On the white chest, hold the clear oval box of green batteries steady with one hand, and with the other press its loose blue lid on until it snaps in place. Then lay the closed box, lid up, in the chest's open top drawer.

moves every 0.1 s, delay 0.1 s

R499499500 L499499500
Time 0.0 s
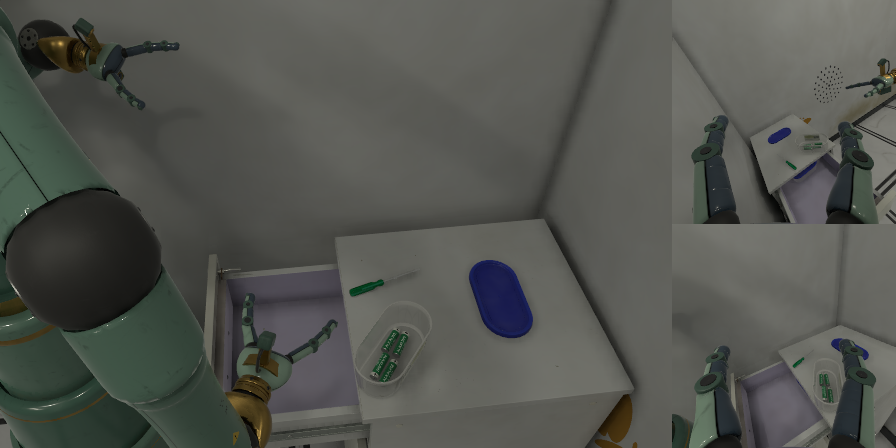C545 R485630343530507595595511470083t500451596i500549597e459566307 L439596414594507466466535413083t500550596i500451597e340613418

R499499501
R501501503499501499500
R504503507498502499500 L498500500
R508505513497504499500
R512507518496505499500
R516509522495506498500e496507500
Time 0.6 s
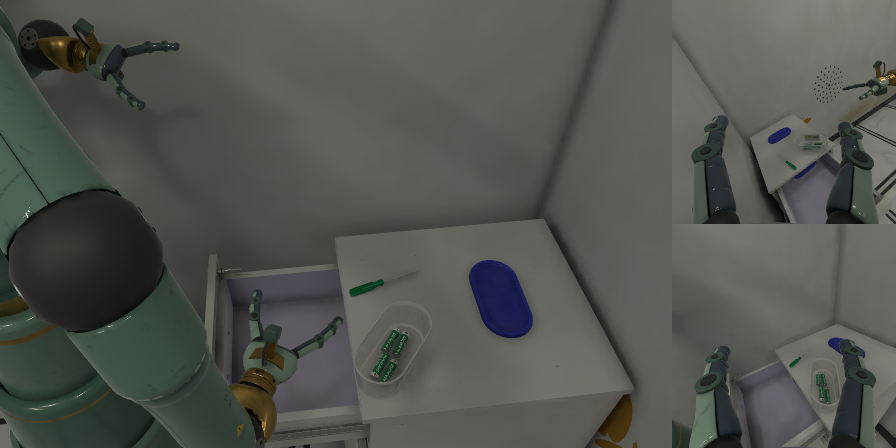C545 R487632346533509594594509467083t500450596i500549597e459566308 L439596414594507466466535413083t500550596i500451597e340613418

R519509526494508498500e494508499
R522507528492509499500e496507500
R525504531491509500500e499507502
R527501533491509501500e498509502
R529497533491509502500e498510503
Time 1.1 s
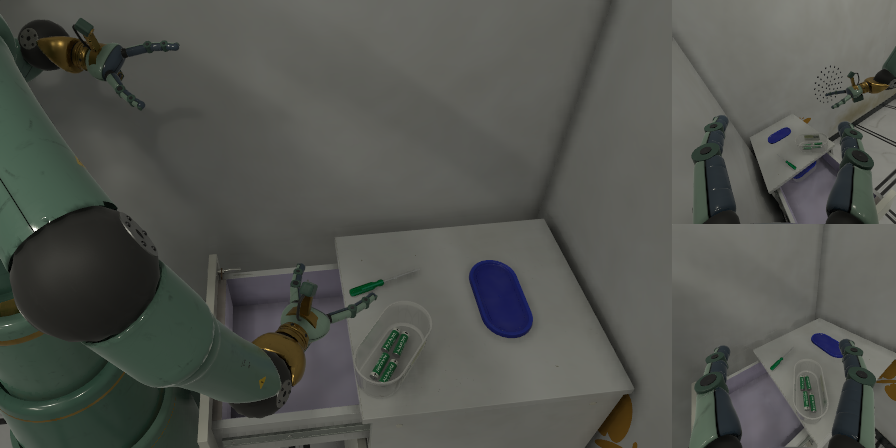C545 R499636360546519587588502453083t500450596i500549597e458570308 L439596414594507466466535413083t500550596i500451597e340613418

R529493532491508503500e497510503
R527488530490507505500e497510503
R525482526490506506500e496510503
R522477522490505506500
R519473518490504507500
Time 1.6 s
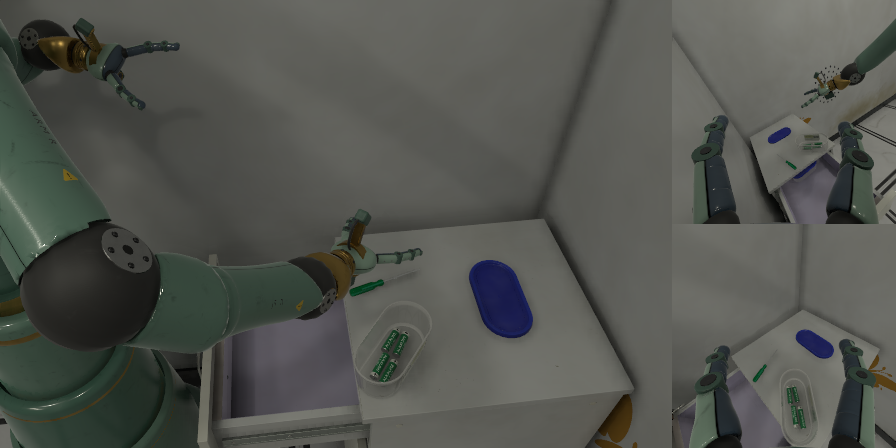C545 R514632376555537575581499441083t500450596i500549597e456576310 L439596414594507466466535413083t500550596i500451597e340613418

R515470513490503508500e496511504
R511467507491501507500e495512504
R506466501491500507500e496510504
R501466496491499507500e497509504
R498468492491498507500e497509505
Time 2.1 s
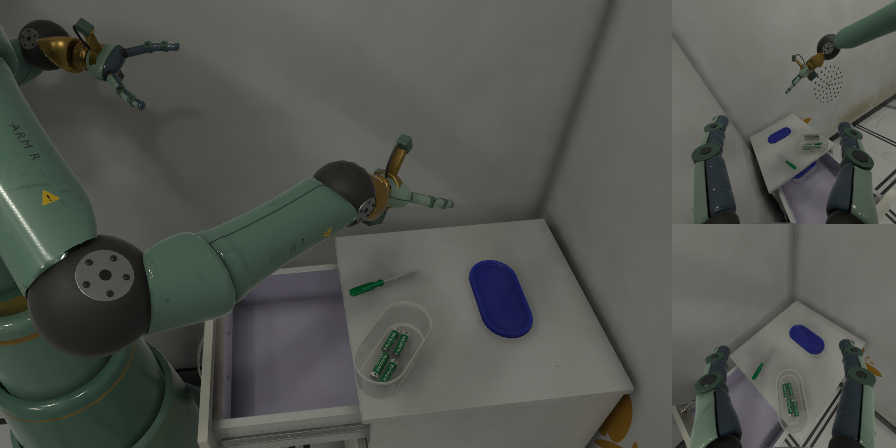C545 R523616382552556565578498438083t500450596i500549597e454581312 L439596414594507466466535413083t500550596i500451597e340613418

R495470489492497507500e497508505
R492472486493497507500e497507504
R490476484494497506500e497507503
R489479484494497505500e498506503
R489482485494498504500e498505503
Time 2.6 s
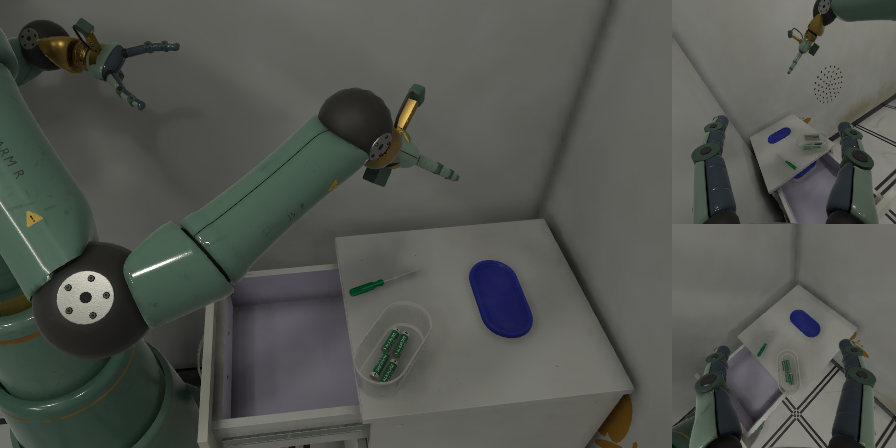C545 R520602376542570558581500442083t500450596i500549597e452586314 L439596414594507466466535413083t500550596i500451597e340613418

R490486487495498503500e498504503
R492489490497498502500e499503502
R493493492498499502500e499502501
R495496495e500501501
hold
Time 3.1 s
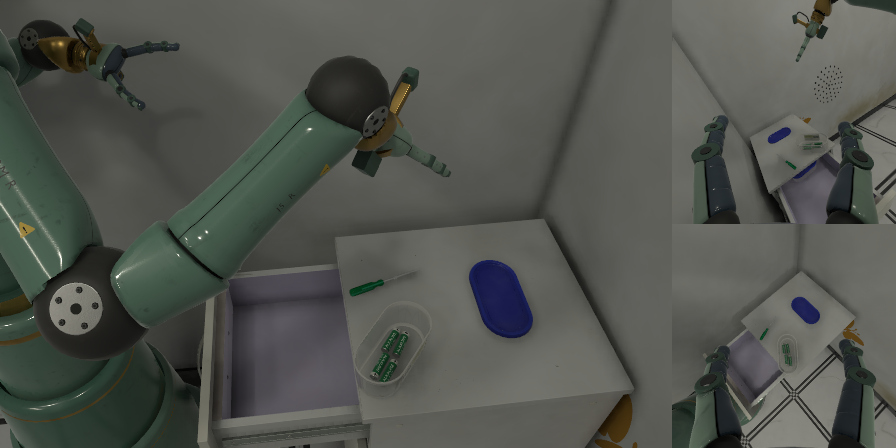C545 R516595369536576554583500445083t500450596i500549597e451588315 L439596414594507466466535413083t500550596i500451597e340613418

hold
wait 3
R497498500
hold
hold
hold
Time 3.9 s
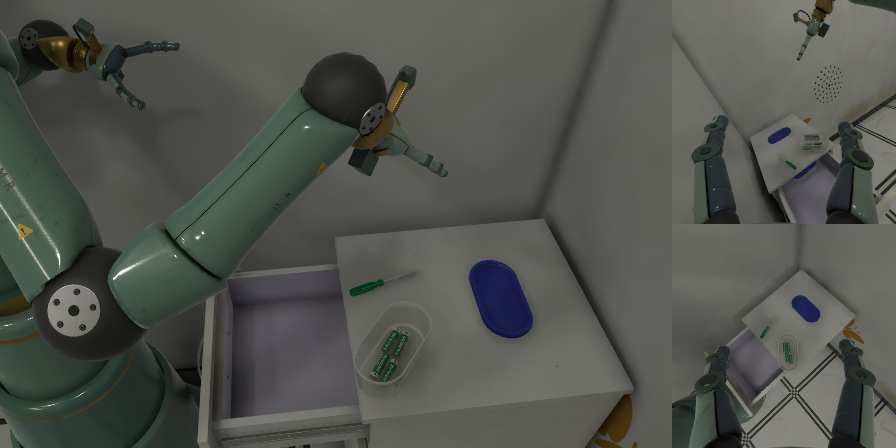C545 R515595369536576554583500445083t500450596i500549597e451588315 L439596414594507466466535413083t500550596i500451597e340613418

Rt500498499i500502499
Rt500491495i500509495
Rt500483489i500517489
Rt500480485i500521485
Rt500485487i500517486
Ri500510491
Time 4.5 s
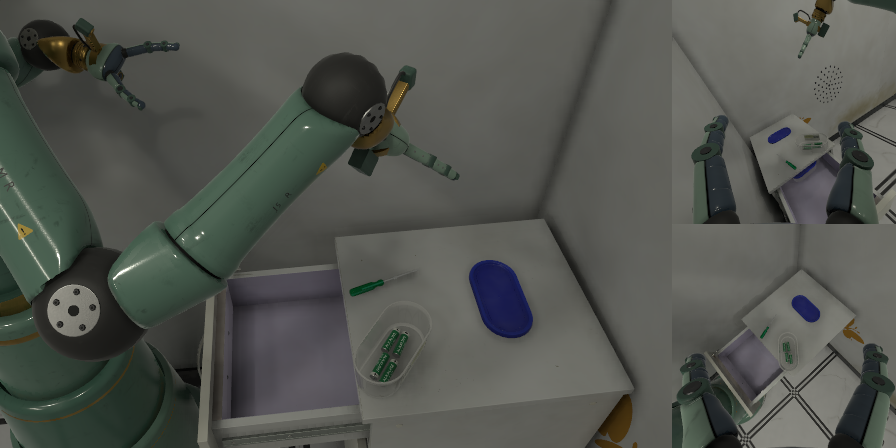C545 R515595369536576554583500445083t500432584i500567586e451588315 L439596414594507466466535413083t500550596i500451597e340613418

hold
hold
hold
Le498498510
Le496495524
Le495493533
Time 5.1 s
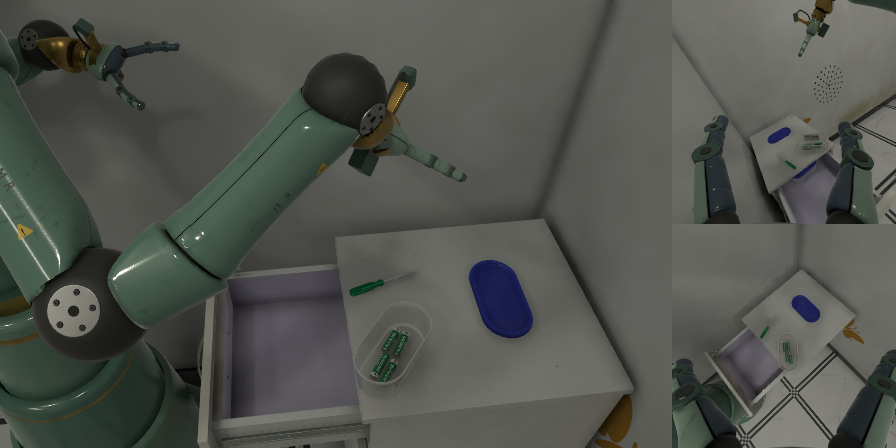C545 R515595369536576554583500445083t500429581i500573580e451588315 L439596414594507466466535413083t500550596i500451597e339613420

Le497491534
L499499501499499500500e499492526
L502500504497496502500e502498505
L506501508495492504500e507506484
L510503513492487506500e512511469
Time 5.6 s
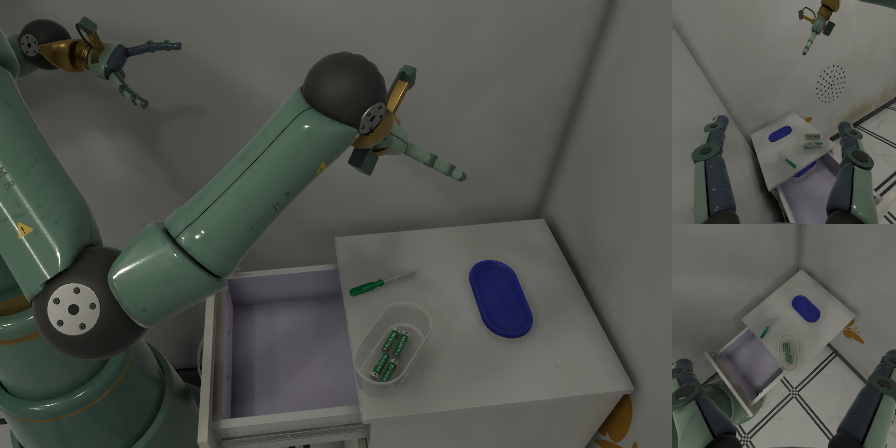C545 R515595369536576554583500445083t500429581i500573580e451588315 L440597416595508470469532410083t500550596i500451597e338610432

L513504518490483508500e518512461
L514505521489480510500
L514505522488479511500
L514505521488481510500
L512504518490483508500
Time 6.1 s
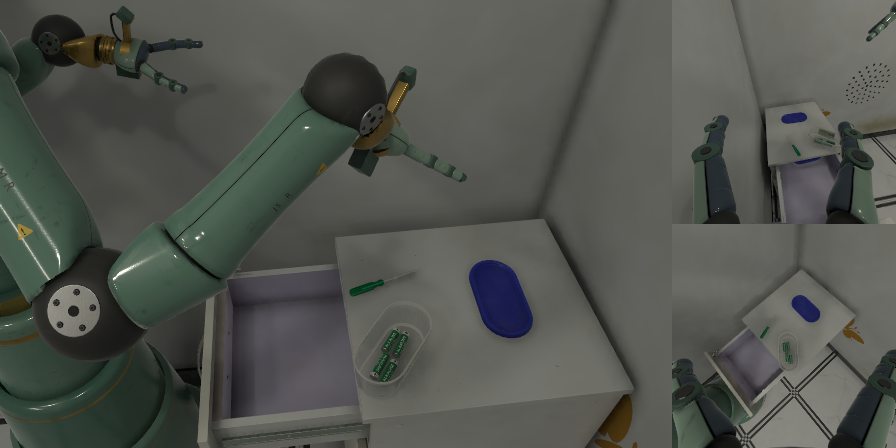C545 R515595369536576554583500445083t500429581i500573580e451588315 L448599426598522499497510401083t500550596i500451597e348615412

L509502514492487506500e522498485
L506501510494491505500e514499498
L502500505e507500502
Le502500500
hold
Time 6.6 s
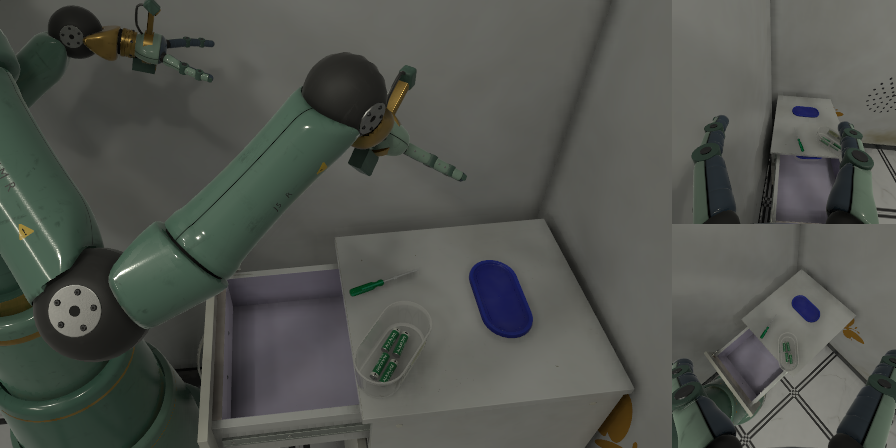C545 R515595369536576554583500445083t500429581i500573580e451588315 L452601432594531513513500401083t500550596i500451597e358614405

hold
hold
hold
L498499500
L497499500500499500500
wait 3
L499500500
R498502500e501505502 L499503500e500504502
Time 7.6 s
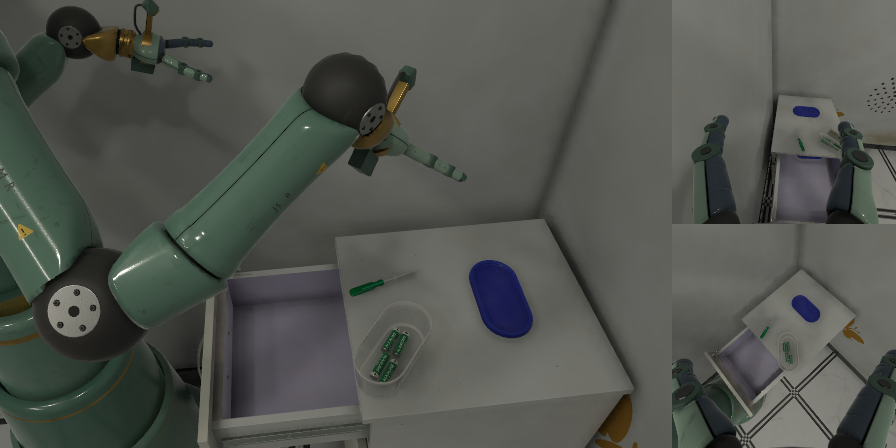C545 R515595369536576554583500445083t500429581i500573580e451588315 L452601432594531513514500401083t500550596i500451597e358614404

R498507500e501510503 L499507500e500509502
R499511500e501514503 L498511500e501513501
R499514500e501517503 L498514500e501516500
R498517500500500500500e501521503 L498518500e501519499
R498521500e500523503 L499521500e501521499
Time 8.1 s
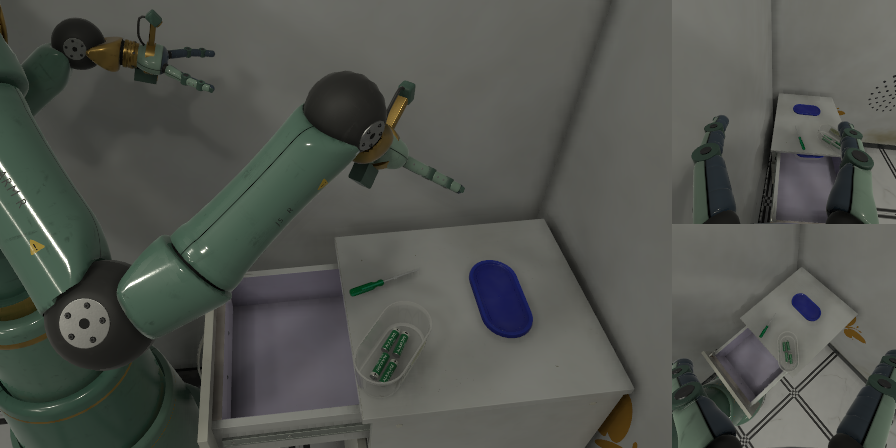C545 R515600369536577554583500445083t500429581i500573580e451594316 L452606432594531513514500401083t500550596i500451597e358619405

R498524500e499525503 L499524500e499521500
R499525500e498524503 L499524500e499521500
R499523500e499523502 L498523500e499521500
R498520499e500522502 L498521499e500521499
R498519499e500522502 L498520499e501521499
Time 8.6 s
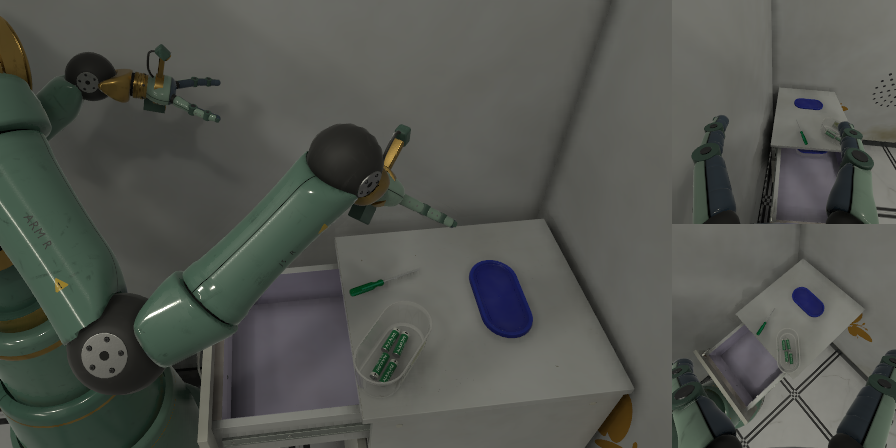C545 R515613369535577554583500445083t500429581i500573580e450607318 L452619432594531513514500401083t500550596i500451597e357630405

R499520500e501522502 L499520500e501521500
R499520500e501522502 L499521500e501521500
R498519500e501521501 L499520500e501521500
R498520500e500521501 L498520500e501521500
R499520500e501521502 L498519500e501521500
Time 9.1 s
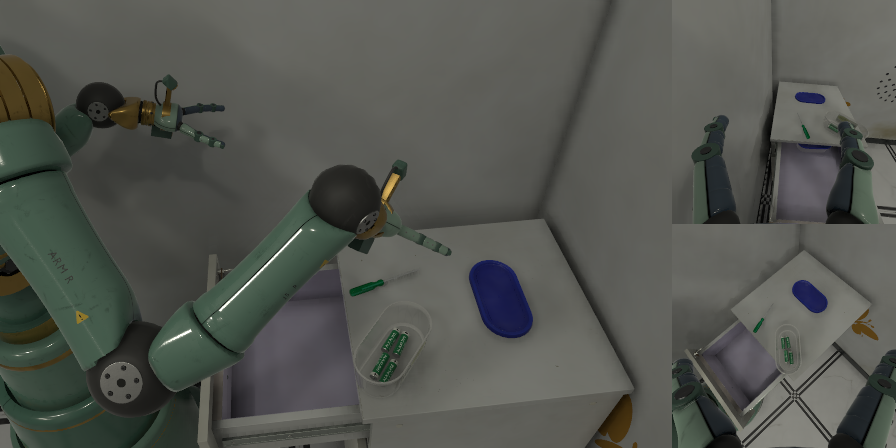C545 R515624369535577554583500445083t500429581i500573580e450618318 L452630432594531513514500401083t500550596i500451597e357642405

R499520500e501522502 L499521500e501521500
R498520500e501522502 L499520500e502521500
R498519500e501522501 L499519500e502521499
R499520500e501522502 L499520500e501521500
R499521500e501522502 L499521500e500521502
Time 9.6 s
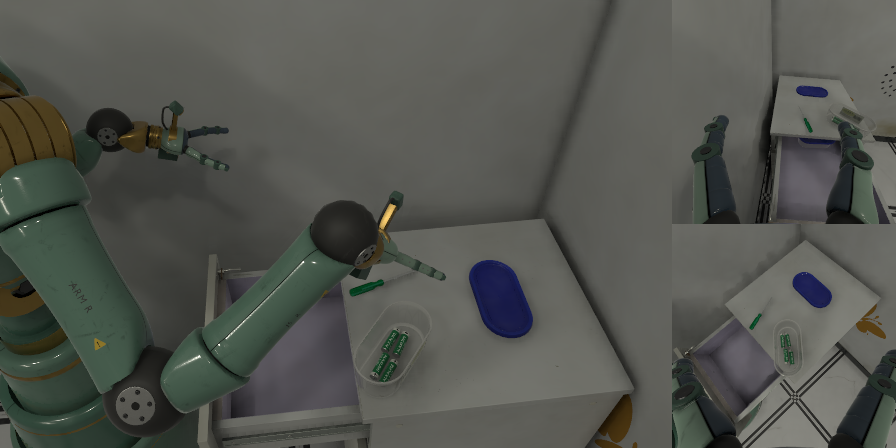C545 R515635369535577554583500445083t500429581i500573580e450630319 L452641432594531513514500401083t500550596i500451597e358653405

R498520500e501521501 L498520500e500521503
R498520500e500522501 L498521500e499522504
R499520499e501522502 L499520500e499522505
R499520500e501522502 L499520500e499522506
R499521500e500522502 L498521500e499522505
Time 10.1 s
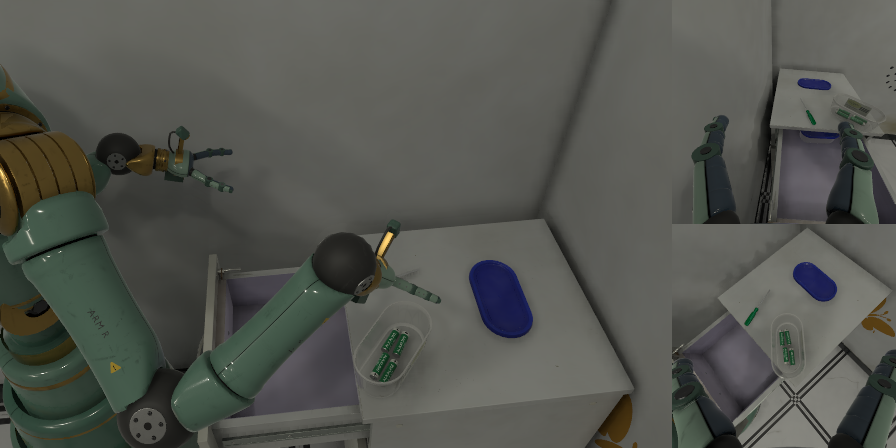C545 R515647369535577553583500445083t500429581i500573580e450642320 L452653432594531513514500401083t500550596i500451597e357665406

R498521500e500522502 L498522500e499522502
R498520500e501522502 L499521499e501521501
R499519500e501521502 L499520499e501521500
R499519500e501521502 L499519500e502521500
R499520500e501522502 L499520500e501521500
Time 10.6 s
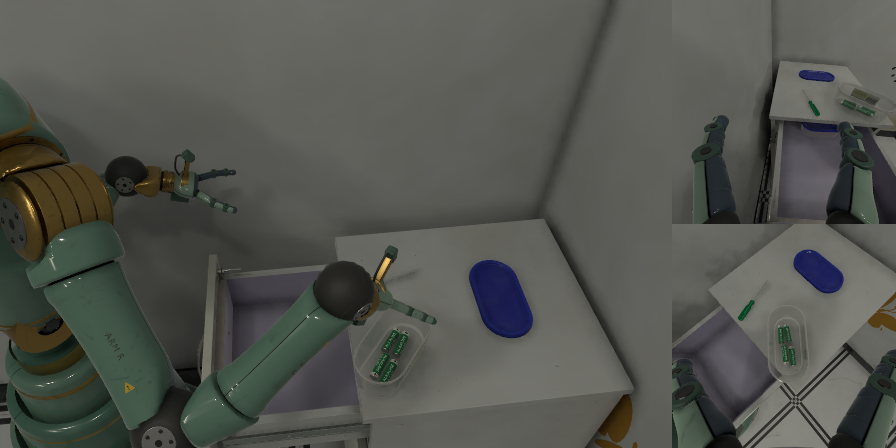C545 R515658369535577553583500445083t500429581i500573580e450654321 L452664432594531513514500401083t500550596i500451597e356676408

R499520500e501522502 L499520500e501521500
R498519499e501521502 L499519500e501521500
R498520499e500521502 L499520500e501521499
R499520500e501521502 L499520500e501521499
R499518500e502521502 L499519500e501521500
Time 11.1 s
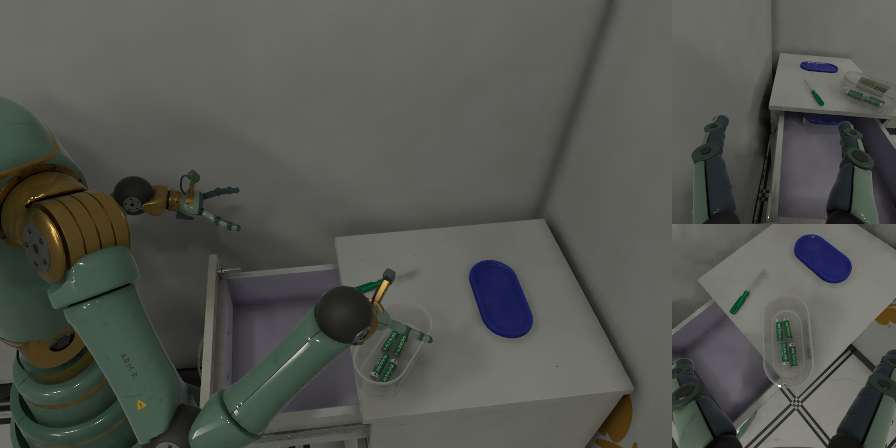C545 R515669369535577554583500445083t500429581i500573580e450666321 L452675432594531513514500401083t500550596i500451597e357687407

R499516500e502521502 L499516500e502521500
R499513500e503519502 L498513500e503520499
R499509500e502513501 L499509500e503514499
R498504500e501507501 L499505500e501507500
Re500503501 Le500502500
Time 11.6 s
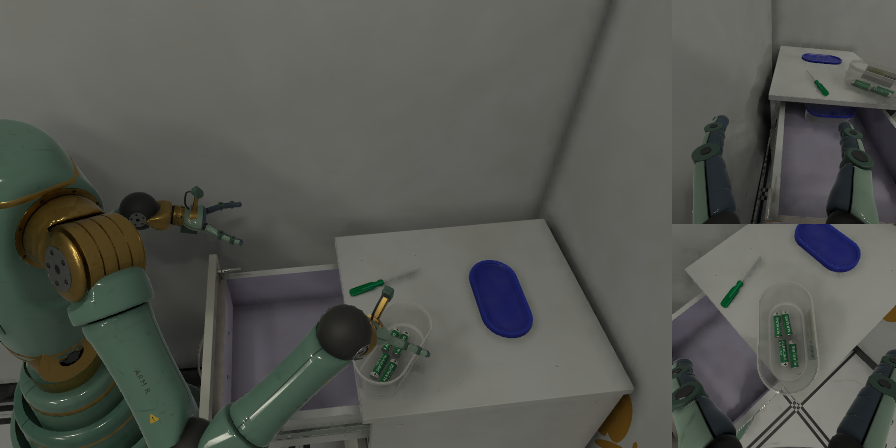C545 R515678369535577554583500445083t500429581i500573580e451676322 L452684432594531513514500401083t500550596i500451597e358698407

hold
hold
hold
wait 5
R502506503t500504503i500493506
R505514507t500511509i500488509
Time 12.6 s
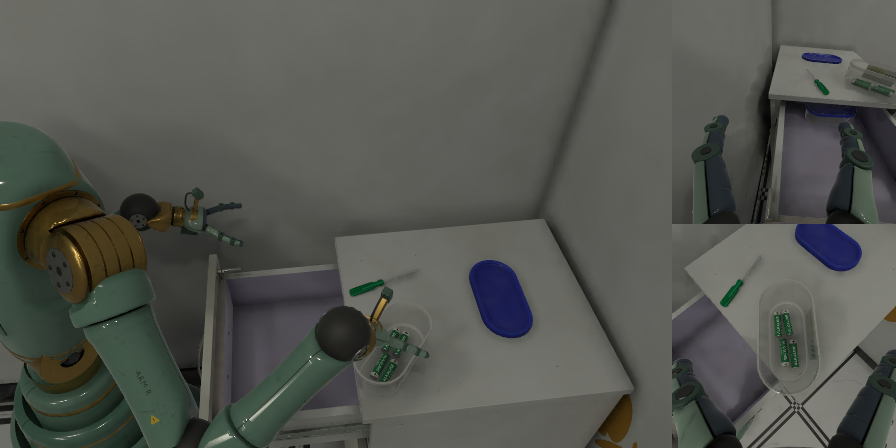C545 R515678369535577554583500445083t500429581i500573580e450677322 L452684432594531513514500401083t500550596i500451597e358698407

R507521511
R507526513t500508506i500493504
R506527511t500499499i500499500
R504525507t500502501i500497502
R502520503
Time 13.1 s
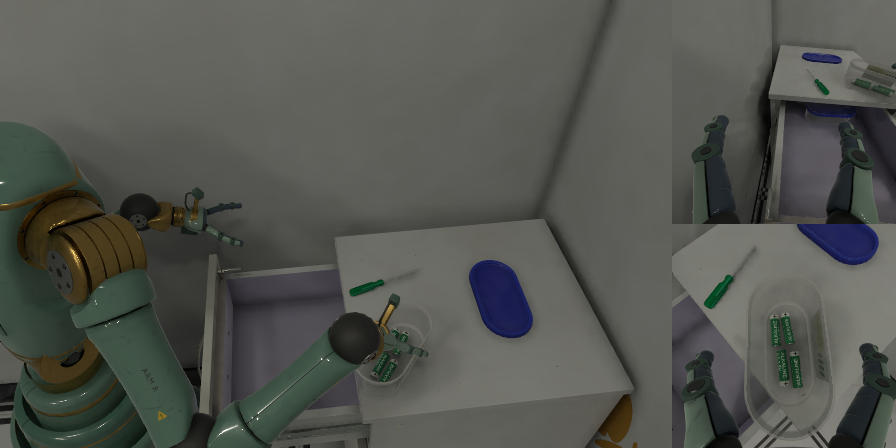C545 R519690374535577554583500445083t500440590i500561589e451680326 L452684432594531513514500401083t500550596i500451597e358698407

R500515501
R499508500
hold
hold
R499499500
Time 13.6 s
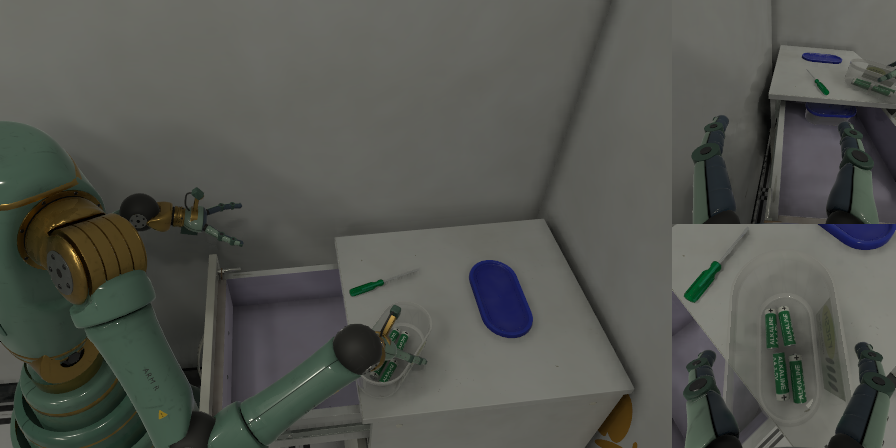C545 R520697375535577554583500445083t500441591i500558591e449681327 L452684432594531513514500401083t500550596i500451597e358698407

Rt500505503i500495503
R499500500t500511506i500489506
Rt500511505i500489505
Rt500510503i500490504
Rt500507501i500499500
Rt500501500i500490503
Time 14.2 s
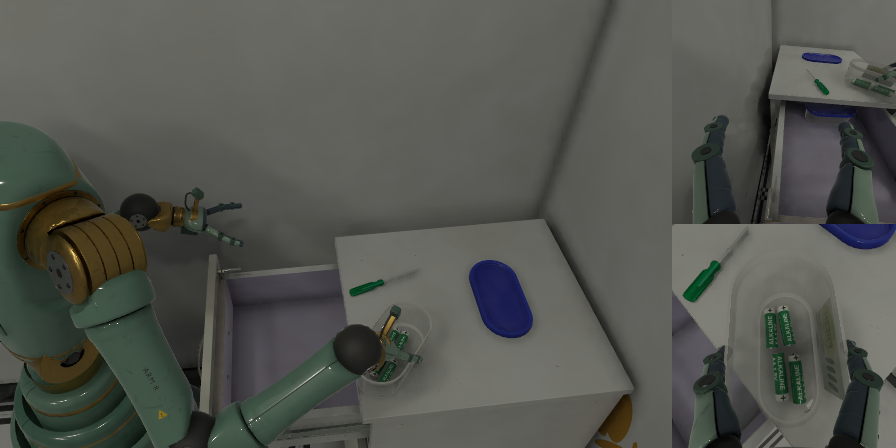C545 R520697375536577554583500445083t500453596i500549596e449681327 L452684432594531513514500401083t500550596i500451597e358698407

Rt500505502i500474504
Rt500515504i500459502
Rt500521504i500461500
Rt500526504i500462497
Rt500528504i500462496
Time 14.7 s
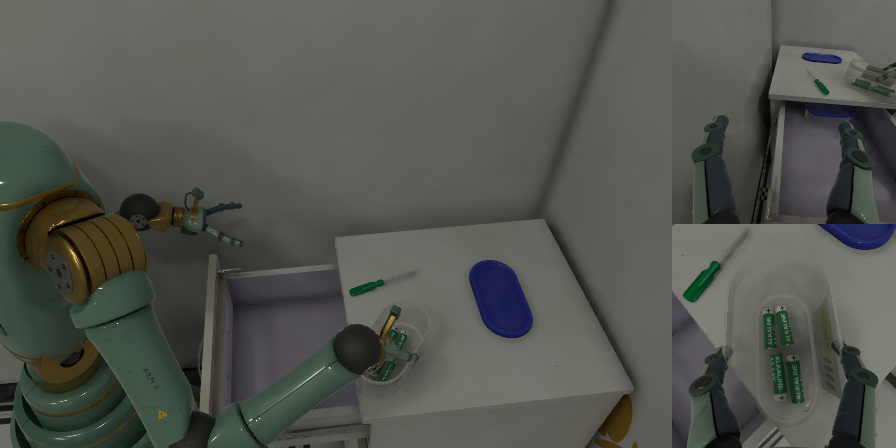C545 R520697375536577553583500445079t500453596i500543597e449681327 L452684432594531513514500401083t500550596i500451597e358698407

Rt500526504
R499500500
R499498500t500530503i500457494
R499490501t500533502i500454492
R499481504500501499500i500453491
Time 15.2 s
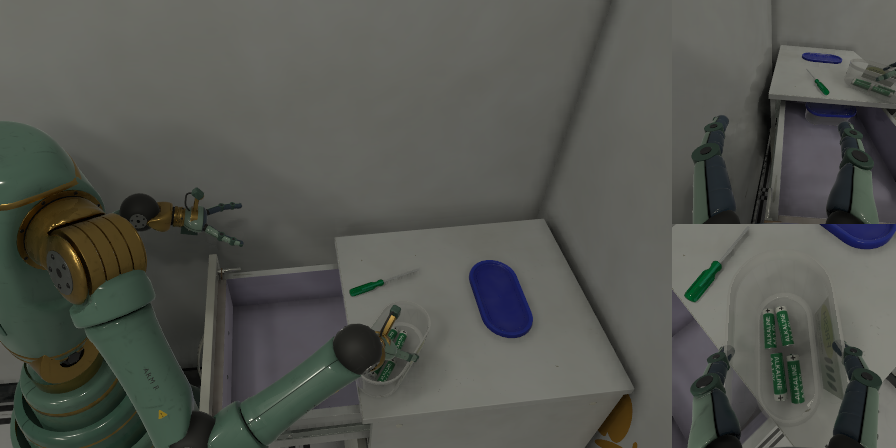C545 R520696375535577553583500445078t500454597i500544596e449681327 L452684432594531513514500401083t500550596i500451597e358698407

R499476515500505499500t500531502i500452491
R498478527500510500500
R497486539500515500500t500531502
R497494548500518500500
R497497553500520500500
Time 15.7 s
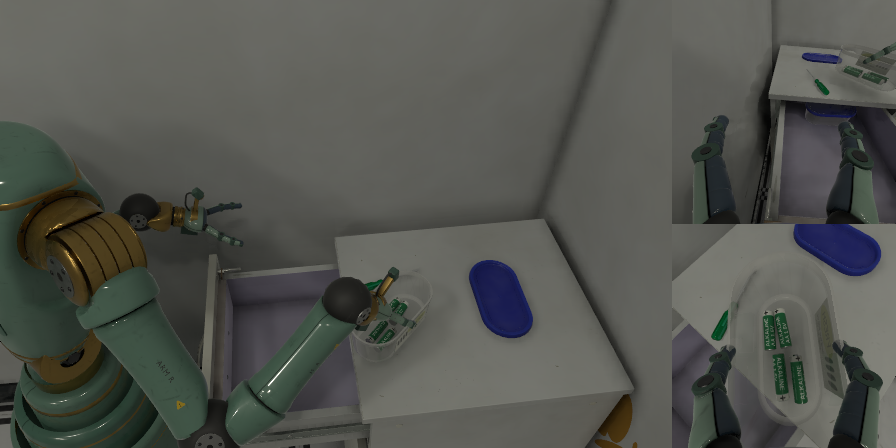C545 R519688389544577547573500431078t500455597i500544596e455681331 L452684432594531513514500401083t500550596i500451597e358698407

R497498553500521500500
R497499552500521499500
R498500552500520499500
R498500553500520500500
R497501552500519500500
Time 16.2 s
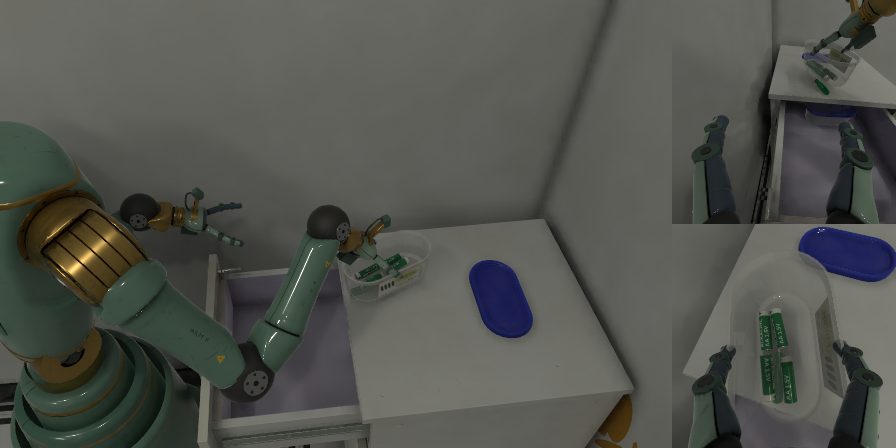C545 R519688416558577527542500409078t500455597i500544596e463685356 L452684432594531513514500401083t500550596i500451597e358698407

R497503547500517499500
R497506538500514499500
R498511523500509500500
R499515510500504500500
R499515502
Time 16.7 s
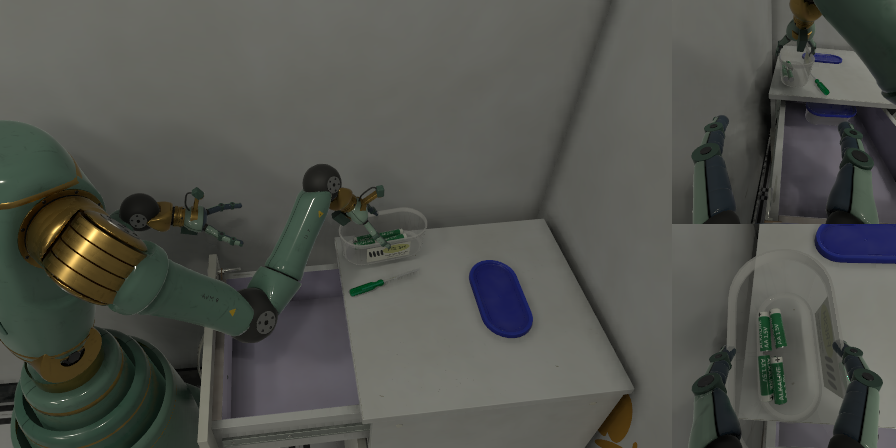C545 R519692436563577512519499402078t500455597i500544596e462684380 L452684432594531513514500401083t500550596i500451597e358698407

R498513500
R498508499
hold
hold
R499503500t500523503i500462497
